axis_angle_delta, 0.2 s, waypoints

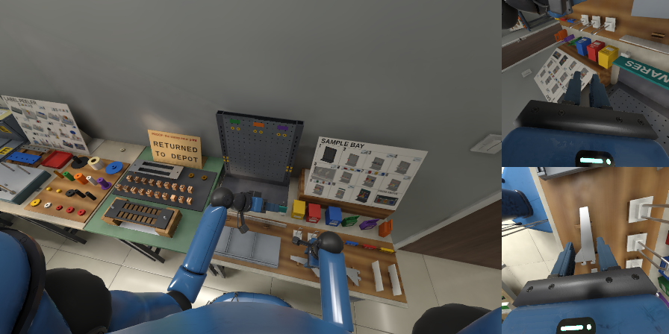R 321 -213 68, 1 8 -100, 99 -12 0, 42. L 449 -52 252, 21 -78 -58, 42 61 -67, 20. Base. Camera 106 6 925, 62 5 -78, 8 -100 0

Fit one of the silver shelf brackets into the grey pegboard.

right position: 0.1 0.0 -2.3; rotation: 0.97 0.24 -0.07 0.4
left position: 0.0 0.0 0.0
base: 0.0 0.0 0.0
